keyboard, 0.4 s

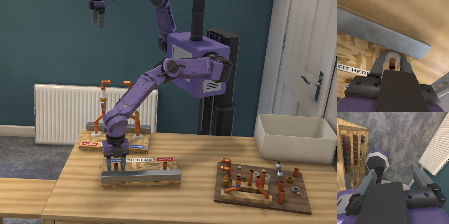R -357 456 2159, 0 100 0, -46 0 89, 94. L -164 840 1324, 0 100 1, -96 1 -29, 44. Base. Camera 878, 2 41 91, 100 -4 0

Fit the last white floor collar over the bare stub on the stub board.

L> x10
